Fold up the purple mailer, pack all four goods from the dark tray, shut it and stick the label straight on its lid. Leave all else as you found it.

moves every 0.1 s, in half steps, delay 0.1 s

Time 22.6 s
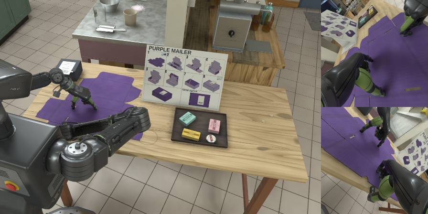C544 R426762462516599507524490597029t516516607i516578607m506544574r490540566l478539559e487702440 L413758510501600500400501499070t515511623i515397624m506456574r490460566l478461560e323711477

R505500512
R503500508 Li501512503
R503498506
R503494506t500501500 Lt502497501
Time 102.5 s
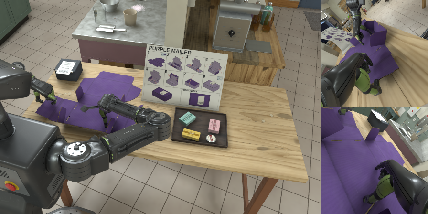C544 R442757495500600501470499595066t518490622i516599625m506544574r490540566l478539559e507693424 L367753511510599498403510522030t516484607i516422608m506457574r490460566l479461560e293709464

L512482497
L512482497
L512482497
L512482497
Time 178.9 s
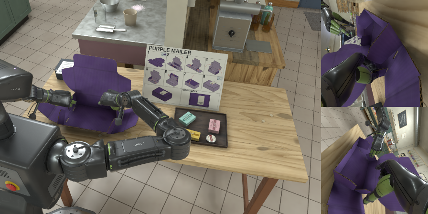C544 R453730483493586551404481519069t515488623i516601625m506544574r490540566l478539559e522687394 L397747508514571569402501519000t514460624i520448626m507447625r490457556l478458551e293709464

R505508491510484497500
hold
hold
hold
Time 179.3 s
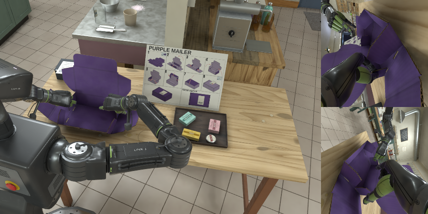C544 R455731482489583555402482507069t515488623i516601625m506544574r490540566l478539559e522689393 L397747508514571569402501519000t514460624i519448625m507447625r490457556l478458551e293708464

R498498500
hold
Rt517511503i501509497m500500505r500500501
Rt546537498i504520491m498511532r500500517l500499506
Rt559567481i508534480m497553551r496527548l497507530
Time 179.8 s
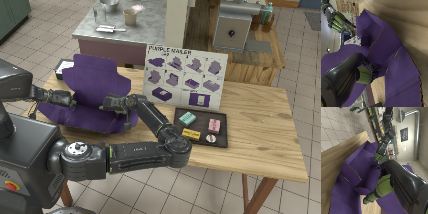C544 R455731482489583555402482507067t524492625i516605624m506543577r490540567l478539559e522689393 L397747508514571569402501519000t514460624i519448625m507447625r490457556l478458551e293708464

Rt540587460i509532477m498598530r493579547l487542544
Rt500583454i507525479m500598496r492598517l478576524
Ri504512488m502561476r496576488l483572500
Rt480525486l493543484
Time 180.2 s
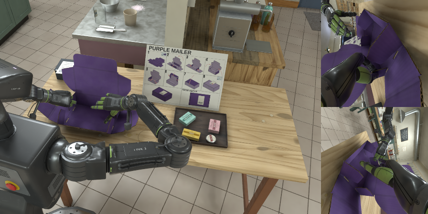C544 R455731482489583555402482507037t574589582i525639602m504642613r483623614l461593603e522689393 L397747508514571569402501519000t514460624i519448625m507447625r490457556l478458551e293708464

Rt489508497i501503496m500506494r500510491l500516488
R498502498t494503499i500501499r500506494l501507493
R500524498t496502499r500505495
R500552496i500502497
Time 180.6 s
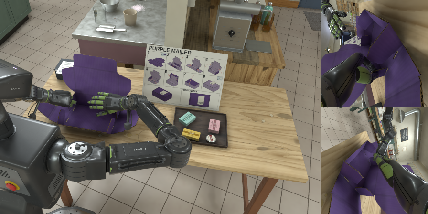C544 R454732482489583555402482507029t557603575i526642599m504653602r482643599l459622586e522690393 L397747508514571569402501519000t514460624i519448625m507447625r490457556l478458551e293708464

R500566496500498500500i500501498
R498564498
R498552498i500500499 Lt509471486m498510494
R500542498i500500499
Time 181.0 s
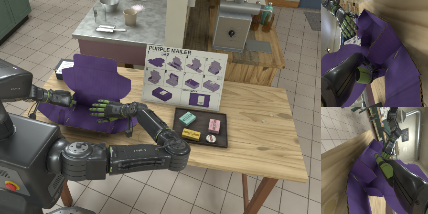C544 R455746482488583555402482507028t555604575i526641600m504654602r482645597l460623585e521696394 L397747508514571569402501519000t514460624i519448625m507447625r490457556l478458551e293708464

R500528504490500501500
R499516510478500502500i500501499 Lm501508497
R499512512472500505500i501505494e490496539
R501512512472500505500
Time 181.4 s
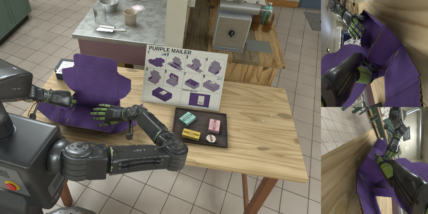C544 R455752483487588546402481508027t555604574i526639603m504654602r482645597l460623585e519697399 L397748508514571569402501519000t513459624i519448626m505447625r490457556l478458551e293708464

R501514510472500505500i501504495 Lt509471486m500510495
R501514508472500505500
R501514506472500503500
R499516506472500503500
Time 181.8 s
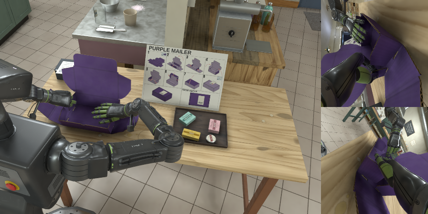C544 R455755485483595527403479512028t555604574i526641600m504654602r482645597l460623585e516698407 L397747508514571569402501519000t513459624i519448625m506447625r490457556l478458551e293708464

R499516506472500505500 Lm499511494
R501516506472500505500
R500516504470502503500
R498516502472502503500
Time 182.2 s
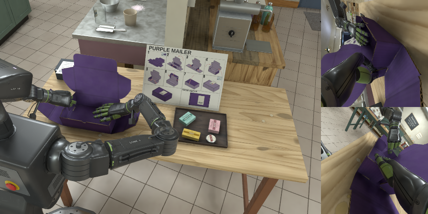C544 R455758485479598506404479517028t555604574i527641600m504654602r482645597l460623585e511700415 L397747508514571569402501519000t513459624i519448625m507447624r490457556l478458551e293708464

R498510500484500502500
R500506498494500501500
Rt501500500
hold
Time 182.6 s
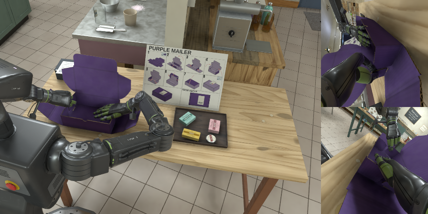C544 R454759486478597495404479520028t555604574i527641600m504654602r482645597l460623585e509701418 L397747508514571569402501519000t514460624i519448625m507447624r490457556l478458551e293708464

Lt507476490i500516493m498509495
R500504496498500500500 Lt502491497i501506498m499504498
R498506496494500501500t501500500 Lt500501500i501499500m500499500
R498506496492500501500 Lt501503500i500497500m501497500
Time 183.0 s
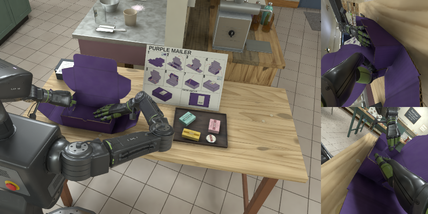C544 R454759485477597494404479520028t556604574i527641600m504654602r482645597l460623585e509701418 L397748508514571569402501519000t513461625i518448625m506447624r490457556l478458551e293708464

R500508496492500501500t501500500e493498513 Lt501504500i499495500m501495500
R499510494490500501500 Lt502511499i500487500m501489500r500500503l500501501
R497512494490500501500 L500498500i502489501m500491501r500502506l501502505
L499484490t501506500i503492500r500501504l500501504
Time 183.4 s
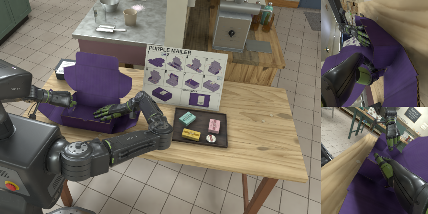C544 R454760485477597490404479521028t557603574i527641600m504653602r482645597l460623585e508700420 L396749508513572568402500519014t514468624i519440625m507438624r490457558l478459551e293709464

Rt498501500 L494468479498500500500i503497500r500502505l500501503
L479448472490504497500r500502503l500500502
L463432470481506494500i502500500r500502503
Rt500500501 L450438479473508491500i502500500r500500502l501500502
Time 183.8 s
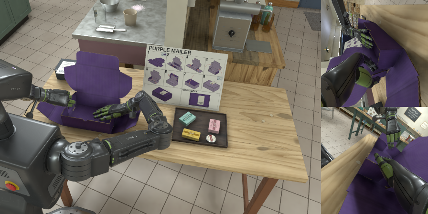C544 R454760485477597489404479521028t556604574i527641600m504653602r482645597l460623585e508700420 L393740503516575564402503521022t515472624i522435625m507435625r490460563l478460556e288702462

L445454490466512487500r500500502
Rt501499501 L444460500464512486500l500500502
Rt499500500 L438466505462510486500l500500502e464488462
Rt499500500 L429476512458510484500e472506465
